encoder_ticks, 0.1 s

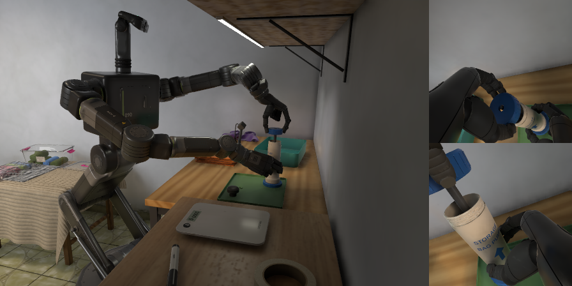R joints 70 1 -82 62 -154 28 -68, 624 200 76, 9 82 -56, 99 -11 0, 41, tips 15 17 124, 23 74 125, 6 73 125, -10 43 56, -22 42 51. L joints 110 28 -101 79 67 -91 95, 624 208 226, 2 -2 -100, -70 -71 0, 48, tips 15 -12 124, 24 -75 125, 6 -76 125, -10 -43 56, -22 -41 51. Torso joints 248. Base. Camera 1055 -819 437, -55 80 -24, 82 57 1
2846,2060,1114,2749,301,2362,1270,41,15,17,124,23,74,125,6,73,125,-10,43,56,-22,42,51,3299,2372,901,2946,2807,1011,3127,48,15,-12,124,24,-75,125,6,-76,125,-10,-43,56,-22,-41,51,248,0,0,2048

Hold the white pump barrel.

2846,2060,1114,2749,301,2362,1270,26,18,50,114,22,57,122,6,56,120,-10,43,56,-21,41,52,3292,2373,900,2947,2802,1016,3132,33,17,-37,120,22,-64,123,6,-64,122,-10,-43,56,-21,-41,52,248,0,0,2048
